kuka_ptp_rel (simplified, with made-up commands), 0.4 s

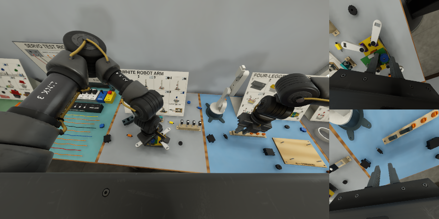R joints 105 64 -122 133 -72 -7 -5, 356 -393 945, 0 0 -100, -32 -95 0, 23. L joints 95 0 -116 129 -66 -12 78, 321 64 908, 0 0 -100, -69 73 0, 31. Torso joints 786. Base. Head 0 55. Camera 122 0 1471, 57 0 -82, 0 -100 0

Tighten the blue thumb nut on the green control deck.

R: PTP_REL {A1 0.16, A2 0.04, A3 0.03, A4 0.07, A5 -0.10, A6 0.14, A7 0.04}
L: PTP_REL {A1 -0.50, A2 0.51, A3 0.73, A4 0.25, A5 -0.80, A6 -0.23, A7 50.79}
SET_torso({t1 -0.9})
